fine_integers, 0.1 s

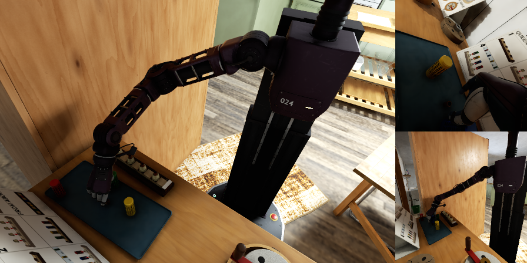R 449 -472 53, 6 -16 -99, 92 38 -1, 27, tips 12 12 105, 12 66 105, 5 37 62, -8 33 56, -18 33 50. Base. Camera 742 -116 739, -70 -19 -69, -34 94 8
44853,-47175,5323,16685,24945,-1524,2650,1244,1224,10463,1236,6603,10539,504,3667,6182,-834,3348,5568,-1836,3322,4959,0,0,0

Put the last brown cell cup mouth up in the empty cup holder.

44838,-47094,4658,16648,24910,-1515,2631,1252,1237,10464,1232,6578,10537,477,3684,6170,-841,3413,5487,-1821,3320,4960,5,3,0
